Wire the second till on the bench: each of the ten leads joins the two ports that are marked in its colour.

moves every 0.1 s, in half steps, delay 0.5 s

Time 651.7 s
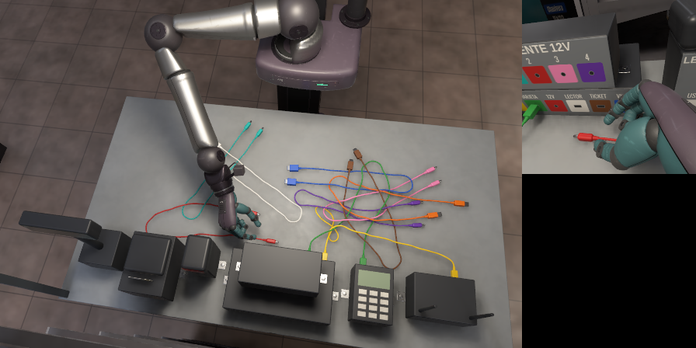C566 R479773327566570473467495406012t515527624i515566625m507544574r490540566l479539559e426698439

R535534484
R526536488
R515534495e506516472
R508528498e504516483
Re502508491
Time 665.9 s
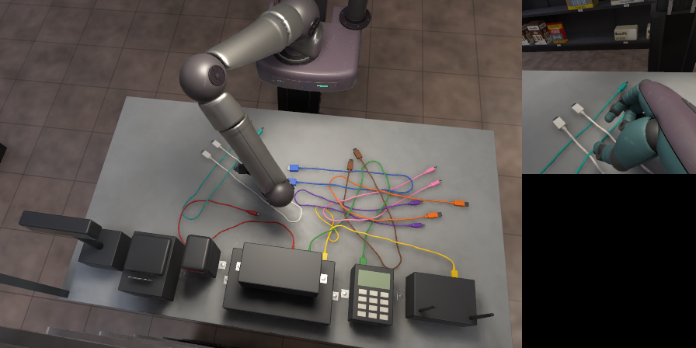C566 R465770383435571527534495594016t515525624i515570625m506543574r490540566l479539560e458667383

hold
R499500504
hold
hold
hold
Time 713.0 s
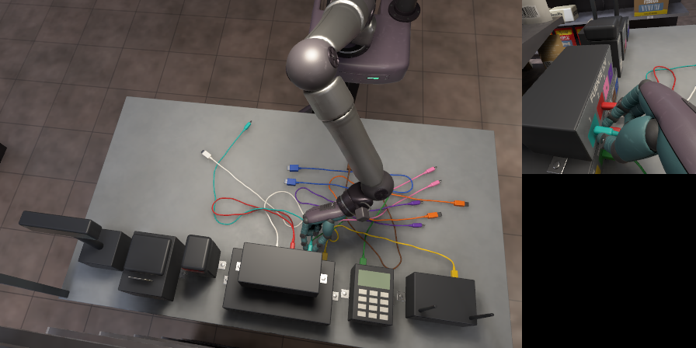C566 R518758311477571434404495528002t515536624i516561626m507545563r490544556l478542550e517657377

Rr500500502l501499504
R500490510m499500502
R504472526m499500502r500500502
R498458549500508500500r500500502e489462527
R486454575500522500500e488462529
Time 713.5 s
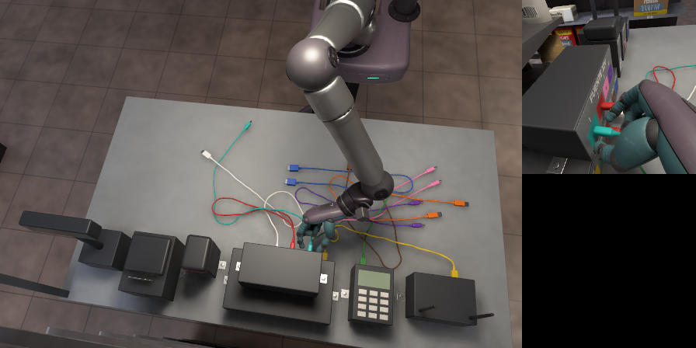C566 R518758311477571434404495528016t515525624i515570625m507544570r490542562l478540556e517657377

R467468585500540500500
R450490580500552500500r500499501
R438508573500562500500
R431516568500566500500
R430516566500568500500
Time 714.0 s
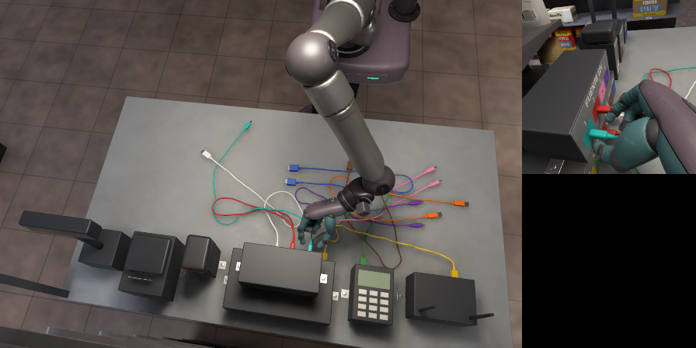C566 R518754316476571434405495530016t515525624i515569625m506543574r490541565l479539559e515652381

R429512567500568502500
R428512565500566502500
R426512565500566502500e459530509
R426510563500566500500e454528514
R426510565500566500500e450530517
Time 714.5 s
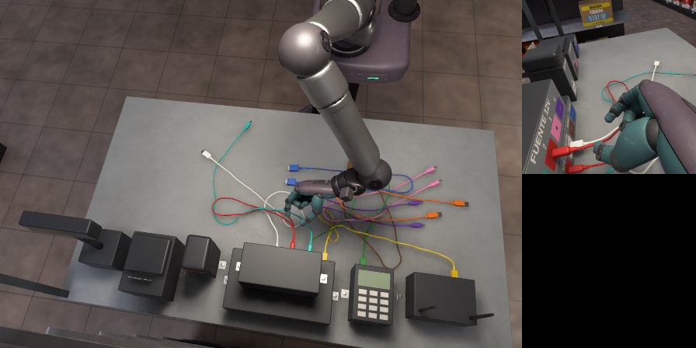C566 R505753332452571449424496565016t515525624i515569625m506543574r490540566l479539559e512653382

R426510563498566500500
R426512565500566500500
R424512564500566502500
R424512564500566502500
R424512564500566502500
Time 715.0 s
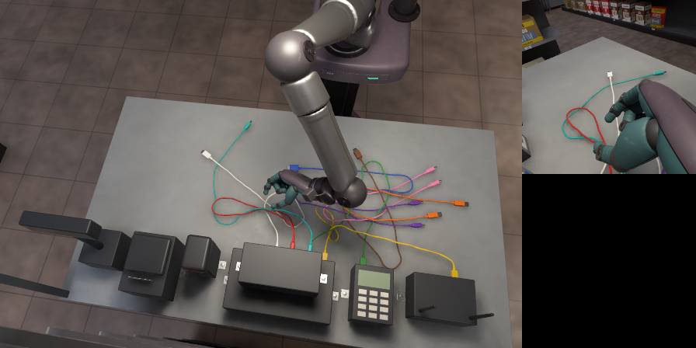C566 R489755347433571478464495593016t515525624i515569625m506543574r490540566l479539559e503659384

R422510564500566500500e460530523
R422512564500566500500e465530520
R423516562500566500500
R427526559500566500500
R430538556500566500500
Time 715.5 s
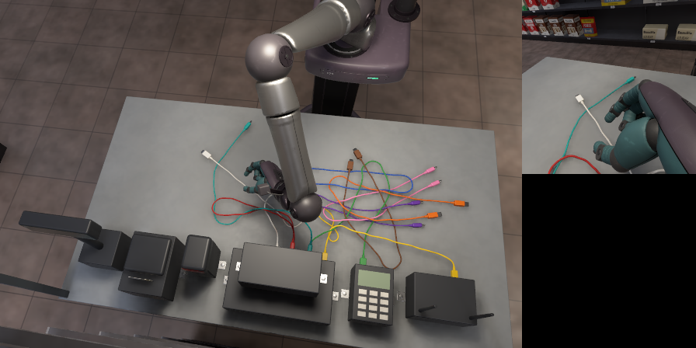C566 R472758361430570512513495599016t515525624i515569625m506543574r490540566l479539559e493665389

R436548553500564502500
R443554547500558502500
R453552539500550502500
R464542530500540500500
R478528521500526500500
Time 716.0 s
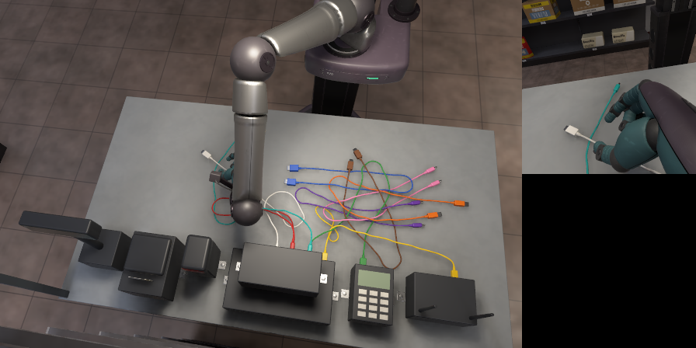C566 R456762375444570545558495581016t515525624i515569625m506543574r490540566l479539559e484675394

R488514513500514500500
hold
hold
hold
hold
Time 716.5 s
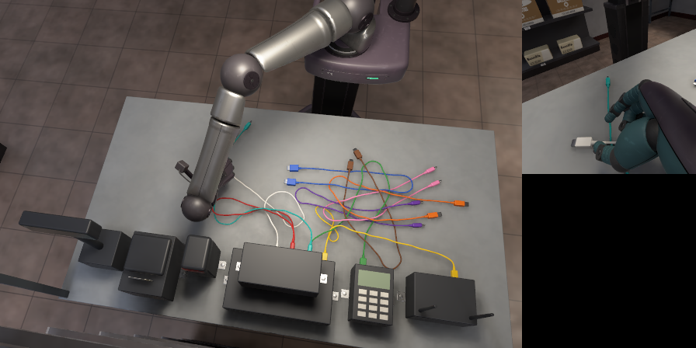C566 R446772384466570563585495552016t515525624i515569625m506543574r490540566l479539559e478692397

hold
hold
R504498499
hold
R504498499
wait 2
R502502508500492500500
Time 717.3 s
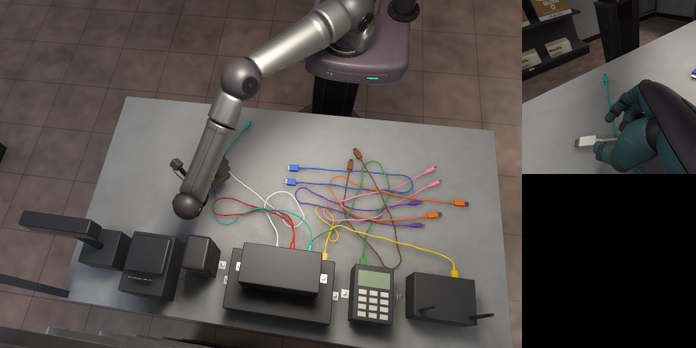C566 R445774385468570564587495549016t515525624i515569625m506543574r490540566l479539559e478694398

R499506515500484500500
R496512521498474500500
R495514526498468500500
R496514528498464500500
R496518528500464498500
R495526526500470498500
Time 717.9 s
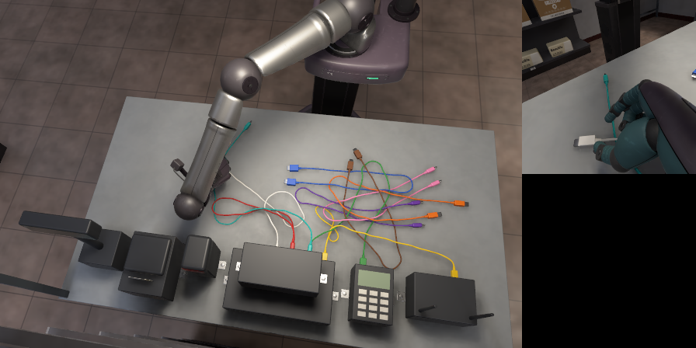C566 R445774386466570563585494552016t515525624i515569625m506543574r490540566l479539559e478692398

R496534519500478498500
R497532513498488500500
R497528507
R501518504
hold
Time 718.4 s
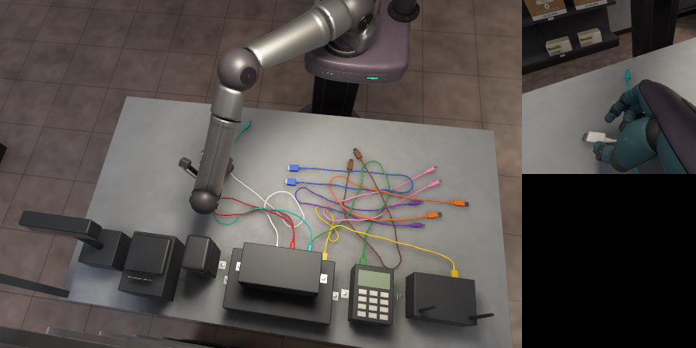C566 R443778390452570552570495572016t515525624i515569625m506543574r490540566l479539559e477686399

Rt499500501
hold
hold
Rt498504500i500495500
Rt498505500
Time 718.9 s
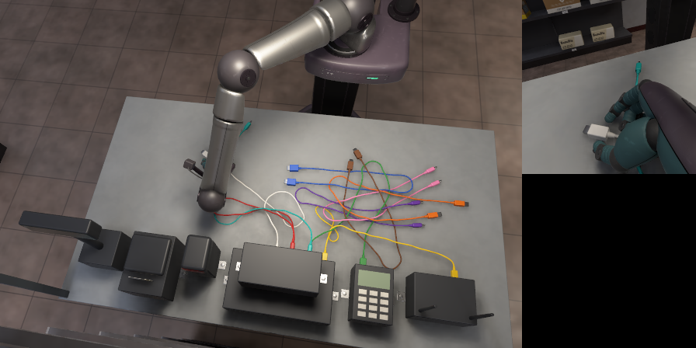C566 R442784392449570549566495575016t517525624i515569625m506543574r490540566l479539559e477688399

Rt498505500i500495500
Rt497505500i500495500
Rt497505500i500495500
Rt497506500i500495500
Rt497506499i500494500
Rt498506498i501495499
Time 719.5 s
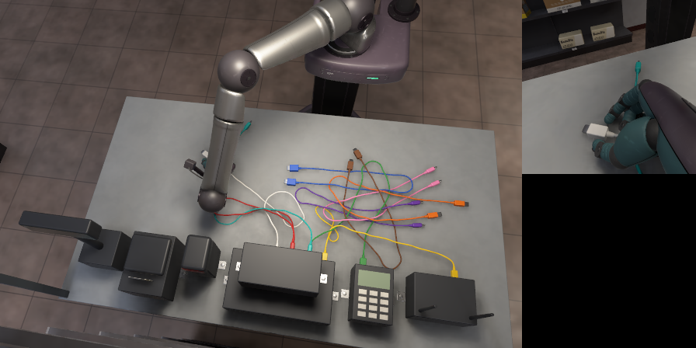C566 R442784391449570549566496575011t517528625i515565625m506543574r490540566l479539559e477688399

Rt498514495i502487495m500500498r500500498l500500498
Rt500522492i504480491m501500497r500500497
R501494504t500524491i504478491l501500497
R501480504t500524491i504478491m500500497r500500497
R500464502t500521493i503481493m500500497r500500497l501501497
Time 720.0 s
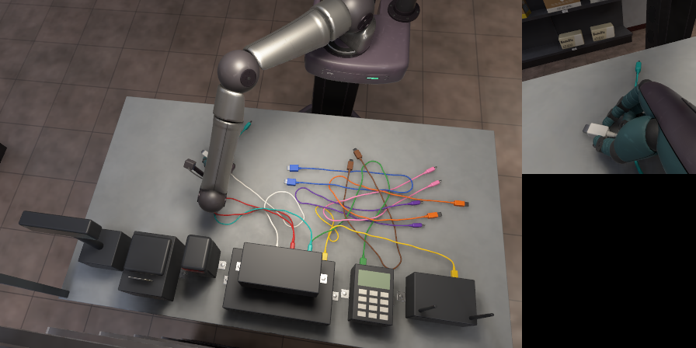C566 R442784392449570549566496575005t518532625i515561626m506543574r490540566l479539559e477688399

R502448502t500513496i501487496m500500497
R502444500t500511497i499489496m500500497r500500497l500500498
R502448502t502510497m500500497l500500498
R502462502m500500497r500501497
Rm500500497l500501498
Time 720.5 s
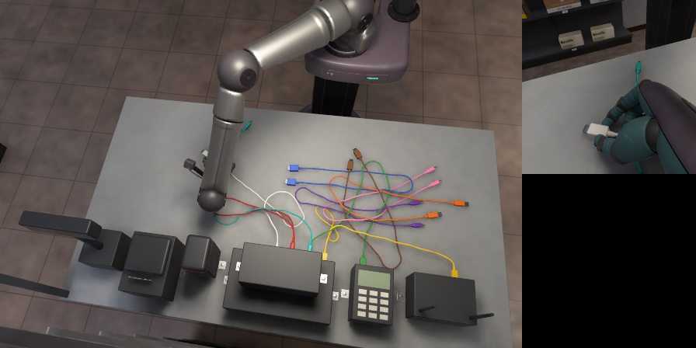C566 R442782392449571549566495575003t517534625i518560626m506543570r490540562l479539556e477686400

hold
hold
Rt501512497i502490497m500501498r500501499l500501499
hold
R502498500500498500500t501514496i502488496m500501499r500501499
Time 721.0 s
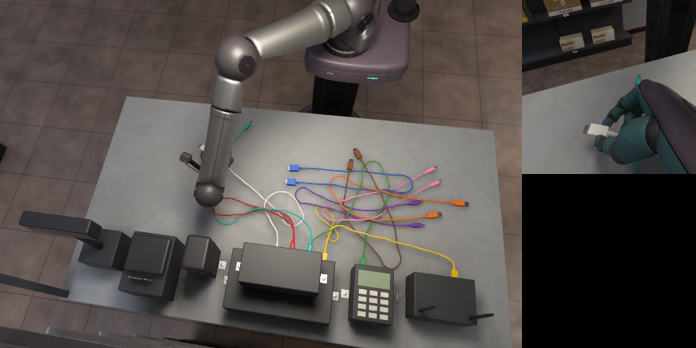C566 R442772392449571549566495575003t517533625i516560626m507544566r490541558l479540553e477678402

R503496493500490500500t501517494i502484494r499501499
R505494485500478500500
R509494474500466500500
R511492467500458500500r500501500
R514492460500450500500
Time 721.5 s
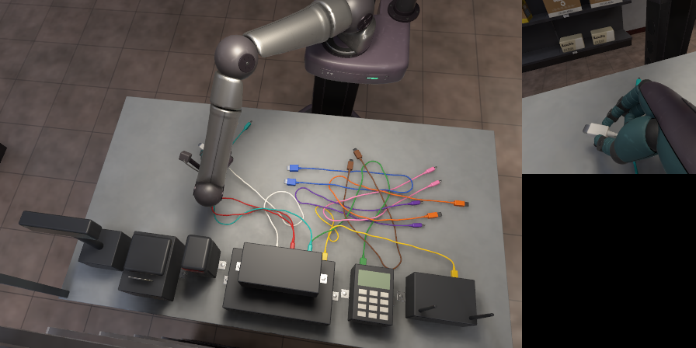C566 R442772392449571549566495575004t517533625i516560626m507545563r490542556l478541551e477678401

R513490456500442500500
R514492452500438500500
R512492452500438500500
R512494452500438500500
R510496453498438498500
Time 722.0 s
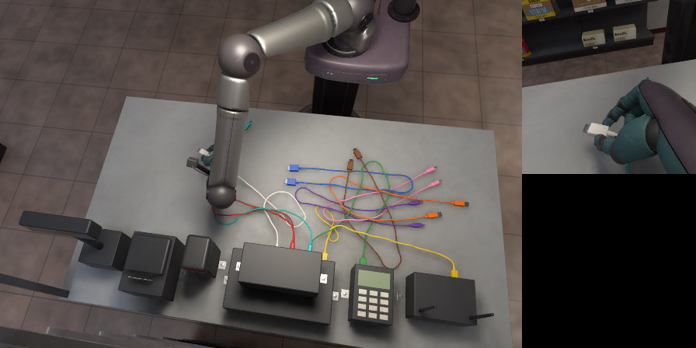C566 R443771386439571536546495589003t517534625i515560626m507545563r490543556l478542551e480674398

R510498453498436498500
R510498451500436498500
R510498451500436500500
R510498451500438500500
R508498451500438500500
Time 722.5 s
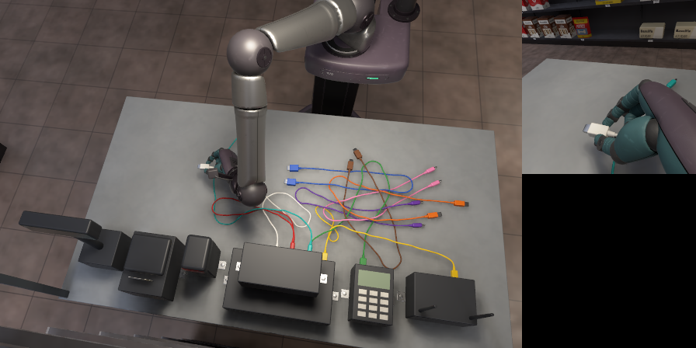C566 R445770374429571505501495600003t517534625i515560626m507545563r490543556l478542551e487666395

R506498452500438500500
R506496452500436500500
R506496452500436500500t502518494i503482493
R505496450500436498500t503522492i504479491e496482517
R504496450500438498500t503525490i505475489
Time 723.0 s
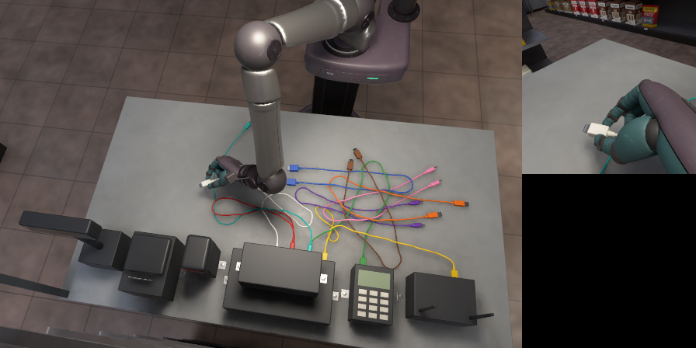C566 R447770362435571472456495590003t517534625i515560626m507545563r490543556l478542551e491660393

R504496450500438498500t502528488i505473487
R503498448498438500500t502531485i506470485
R504506442500440500500t503534484i507467483
R501518436500446500500
R496532433500462500500t502533484
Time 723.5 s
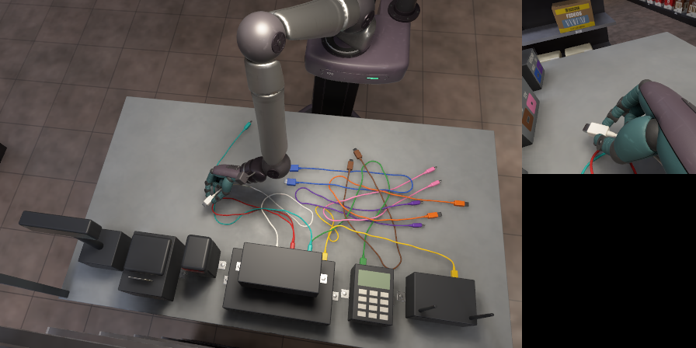C566 R449769350456572446420495560003t519534625i516559625m507545563r490543556l478542551e492655396

R493538438498478500500
R493534448498490500500
R495524460
R497512478t500530487i506469485
R500504490t498522492i504477490m500501499r500500499l500501499
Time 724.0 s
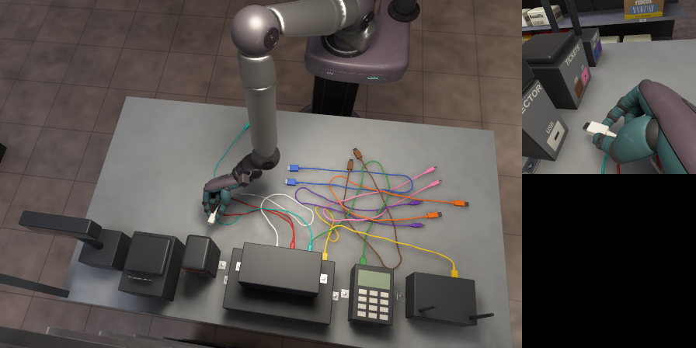C566 R450772336481572433403496523002t520534624i516559625m507545563r490543556l478542551e488657398

R500500498t497515495i503483494
hold
Rt501516495
Rt503516494m500499501l501499501
hold
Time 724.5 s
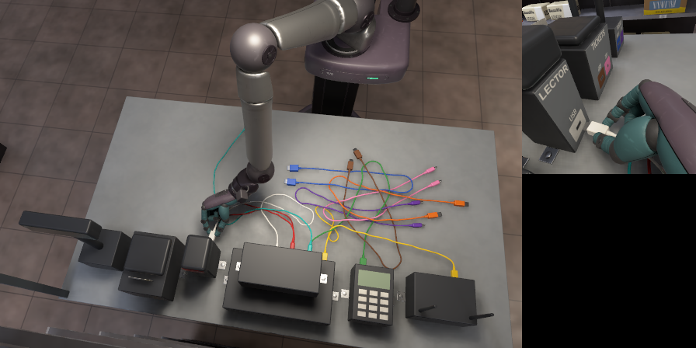C566 R449777328484571432402496519003t520534624i517560626m507545562r490543556l478542551e488663394

R500498500499504496500
R499498496499508494500
R499498494498510492500
R496498493499512494500
R497498495
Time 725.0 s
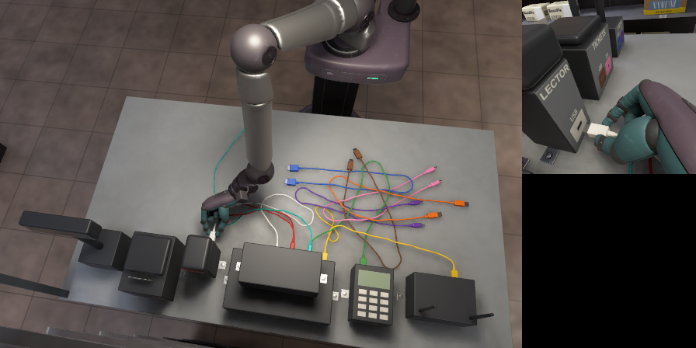C566 R449777328484571432402496519003t518533624i516560626m507545562r490543555l478542551e488663394

R499498494500504498500
R501498494
R501498494
R500498492500500498500
R500498492499500496500
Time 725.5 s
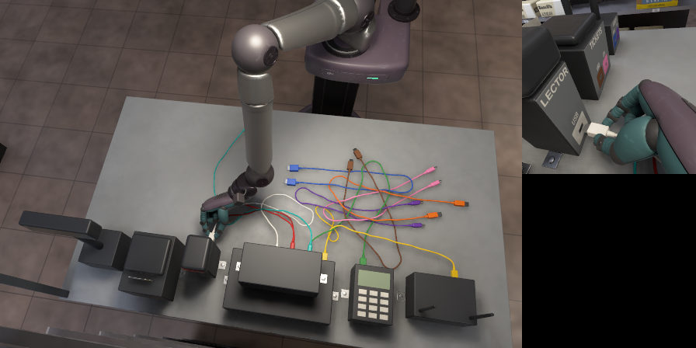C566 R448777326482571432403500525003t518534624i516560626m507545563r490543555l478542551e489663393

R502498491t501518494i503482493
R502498489499500494500t501521493i504478491
R503500487t502524491i505475489
R503498485497500495500t503528489i506473487
R503498485t504531486i506470484
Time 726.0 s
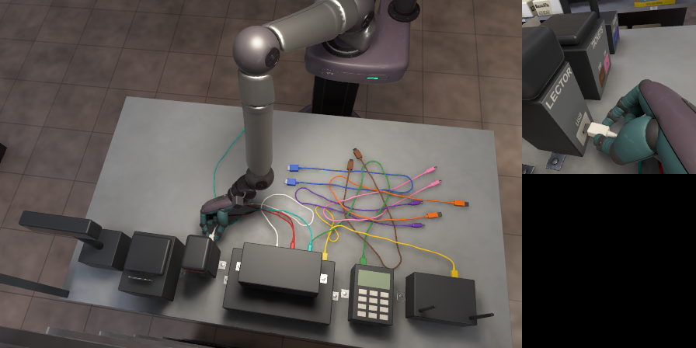C566 R448777325483572432403501526003t518534624i516560626m507545563r490543555l478542551e489663393

R501498485497500497500t505534484i507467482
R501500485i507468483
R501500487500498498500
R502498489500498498500
hold
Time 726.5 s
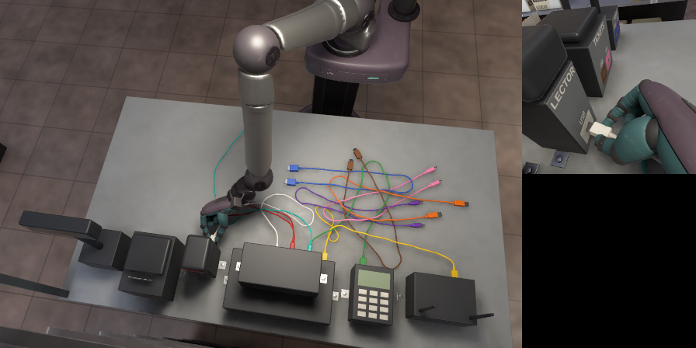C566 R449777324485572432404505526003t517533624i516559625m507545563r490543555l478542551e489663393

hold
R502498489
hold
Rt507535483
R502498489498498502500
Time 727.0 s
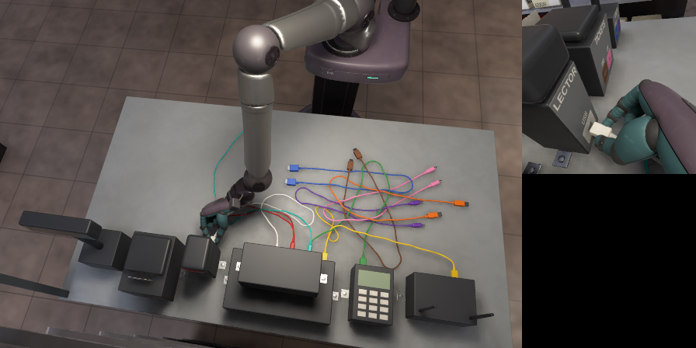C566 R449778323486572432404506526003t516533625i516558625m507545563r490543555l478542551e489663393

R500496490499498504500
R497496488
R497496488499500504500
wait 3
R496498489
R492496490
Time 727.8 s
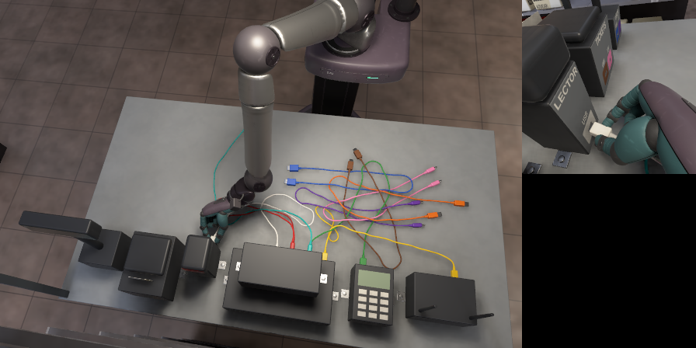C566 R449777323485572432404505526003t516533624i516558625m507545563r490543555l478542551e489664393

hold
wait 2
R492498490t509535483i507469484
R489498488
hold
hold
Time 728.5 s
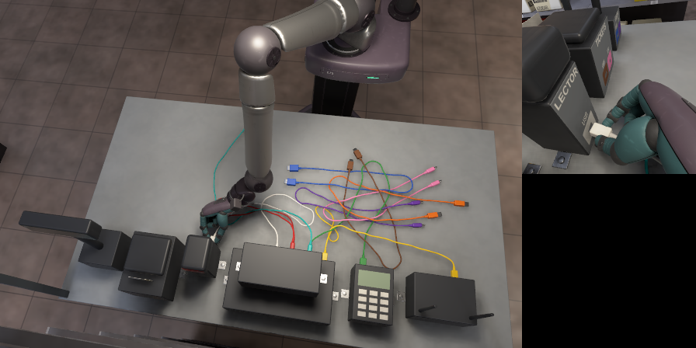C566 R448777323485572432404504526003t516533624i516558625m507545563r490543555l478542551e490664393

Rt504535483
hold
hold
hold
R499498488i507467482
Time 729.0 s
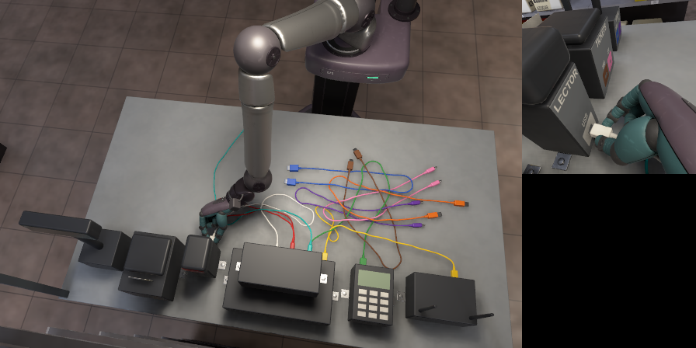C566 R448777323485572432403504526003t516533624i516558625m507545563r490543555l478542551e489664393

R501500485
R501500484t510533485i507467483
hold
hold
R500500490
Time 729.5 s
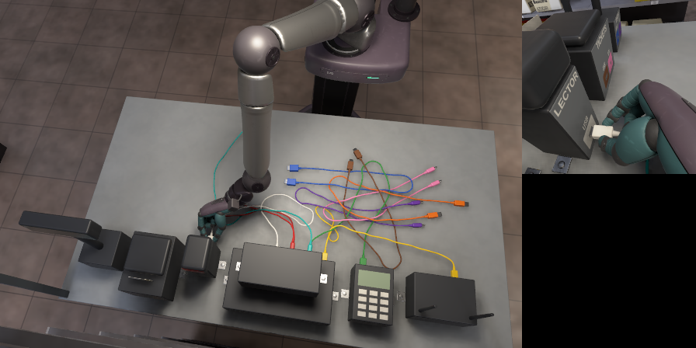C566 R447777323485572432404504526002t511535624i516559625m507545563r490543555l478542551e489664393

R501498496
R502498500
R502498502
R502500502
Rt510533485i507467483
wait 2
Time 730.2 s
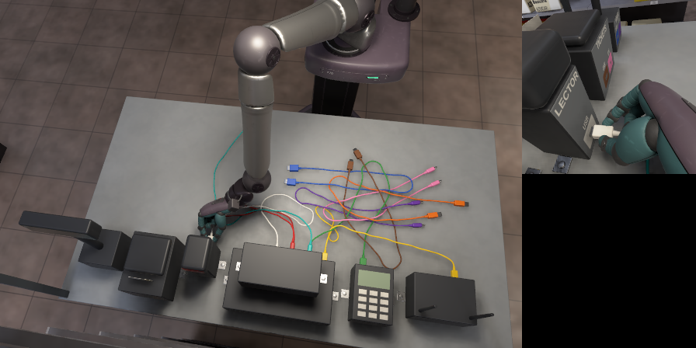C566 R447777323484572432404504526002t512535624i516560625m507545563r490543555l478542551e489664393

Rt507526489i505474488
Rt502509497i502491497
Rt500499500i500501500
Rt499497500i499503500
R500498500t500495500i499505500
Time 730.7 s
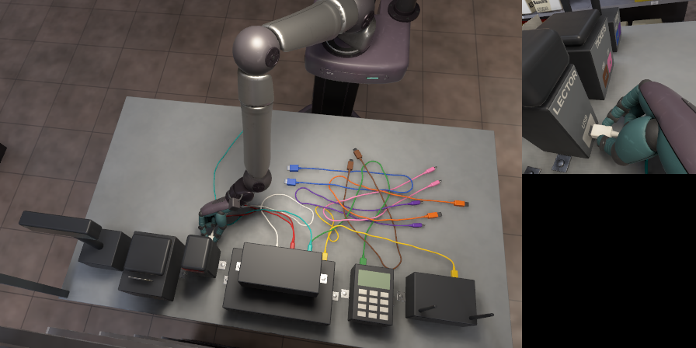C566 R448777323484572432404504526002t514534624i516559625m507545563r490543555l478542551e489664393

Rt501491500i499510500m500499505r500498504l500499504
Ri500507500m500499504r500499503l500499503
Rt501496500m500499508r500498507l501498506
Rm499500506r500499504l500500503
Ri500499500m499500506l500500503
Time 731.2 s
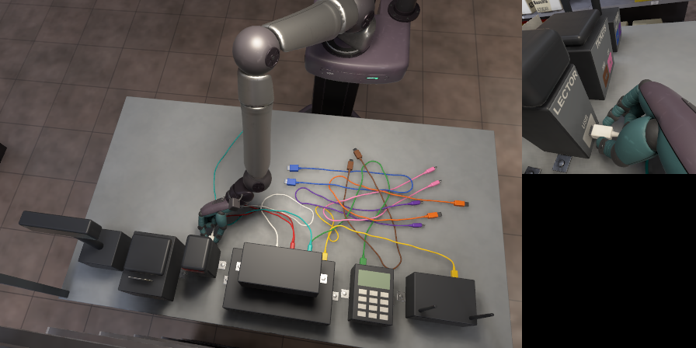C566 R448777323484571432404504526008t513531624i515563626m507545563r490543555l478542551e489664393

Ri500499500m500500502r500500502l500500502
R503500512500498500500m500500502r500500502
R503502522500496502500r500500502
R502504528501492506500r500500502l501500501
R504504528499490506500r500500502
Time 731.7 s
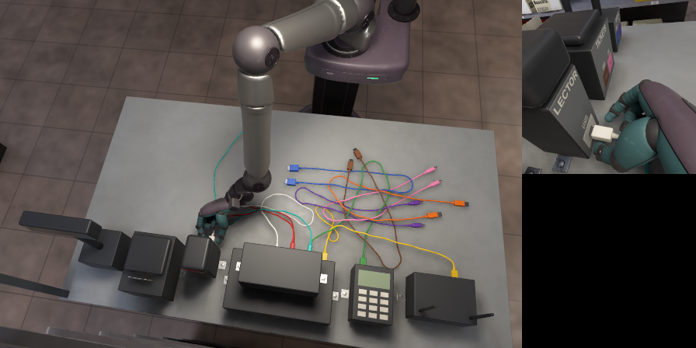C566 R447777323484571432404504526017t515524624i515570626m506543572r490541562l478540557e489663393

R504504520499492506500
Rl500499501
hold
R500498502
hold
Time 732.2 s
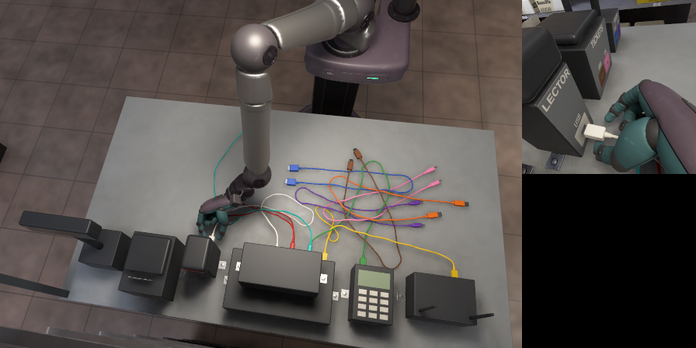C566 R448778327485571432403501522017t515524624i515569626m506543574r490540565l479540559e488663395

hold
hold
R504498501
R506500501
hold
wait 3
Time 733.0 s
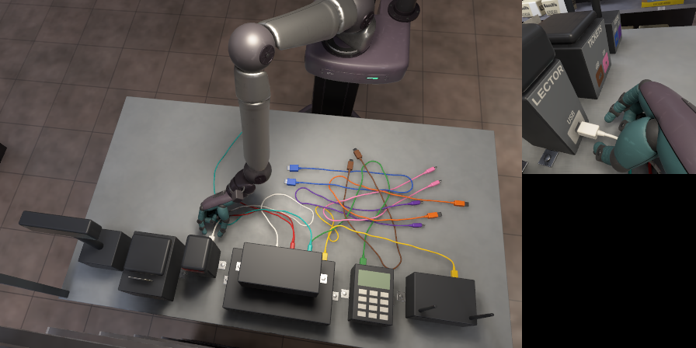C566 R448778328486571431402500520017t515524624i515569626m506543574r490540566l478539560e487664395

Rt500504500i500494500
hold
Ri500494500
Rt500504501i500494500
Ri500494500
Rt500504500i500494500
Rt500506500i501493500
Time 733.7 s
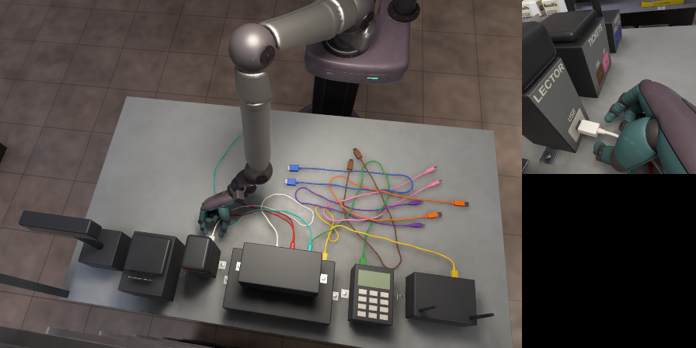C566 R449779328486571431402500520014t515526624i515567626m506543574r490540566l478539560e487664395

Rt500506500i501493500
Rt500506499i501494499
Rt500506499
Ri501494498
Rt501511497i502488496m500500498r500500498l501501498
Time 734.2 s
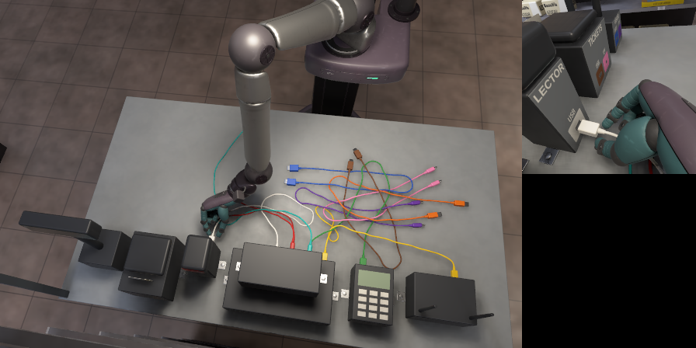C566 R449779328486571431402500520004t515531625i516558626m506543574r490540566l478539560e487664395

Rt502517494i503481493m500500497r500500497
Rt502518493i504480492m500500497l501500497
Rm500500497r500500497l501500497
Rt501519493i501480492m500500497r500500497
Rm500500497r500500497l500500498
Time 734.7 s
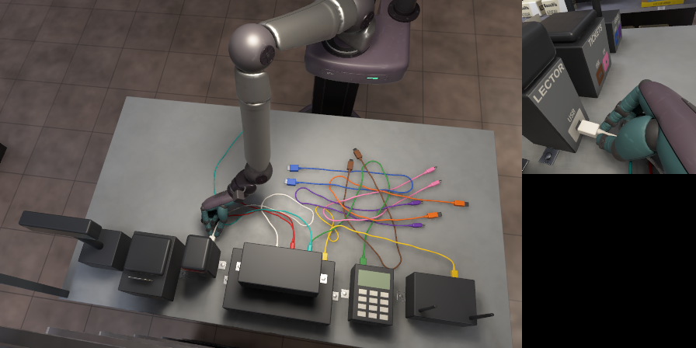C566 R449778328486571431402500520000t515536625i516553626m506543573r490540566l479539559e487664395

Rm500500497r500500497l500500498
R500496500
R498496498m500500497r500501497l500501498
R495496497
R493496495
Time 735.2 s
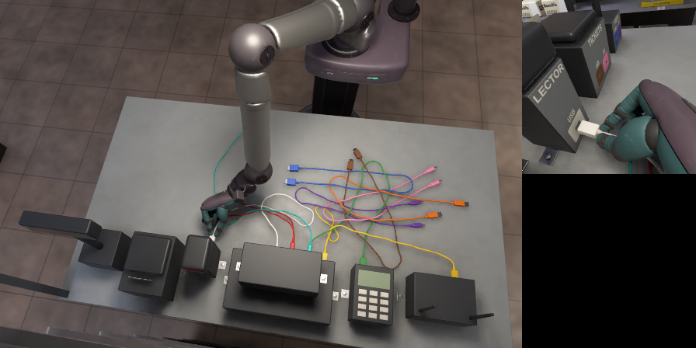C566 R449779328486571431402500521000t515536625i517551626m506543568r490540561l479539555e487664395

R495496495m500501498r499501498l500501498
R500496492
R504498489
R505498487m500501499r500502499
R507498484498500500500
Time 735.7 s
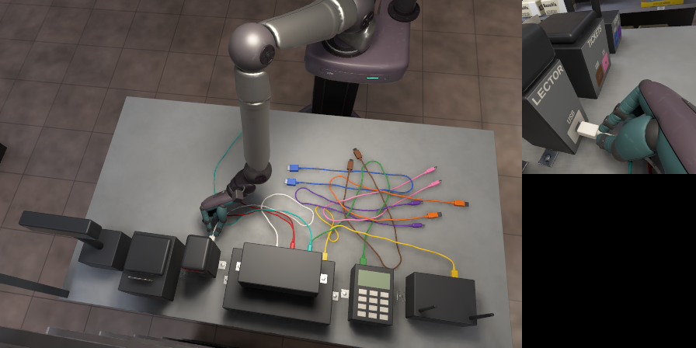C566 R448778328486571431402500521000t514536625i518551626m506543565r490541558l479540553e487664395

R508500482
R508500480
R509500477t504518494i502483493
R509498476t504512497i501489496m500500501r500500501l500500501
R509498474t504510498i501491497m500499503r500499503l501500502
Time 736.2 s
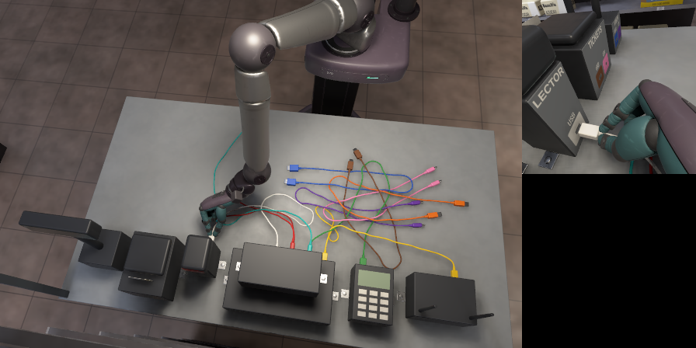C566 R448778328485571431402500521000t512536624i518551625m506545563r490543556l478541551e487664395

R508498472m500499504r500498504l501499503
R508498470
R505498468m500499503r500499502l500499502
R505498466t504509497
Rr500500501
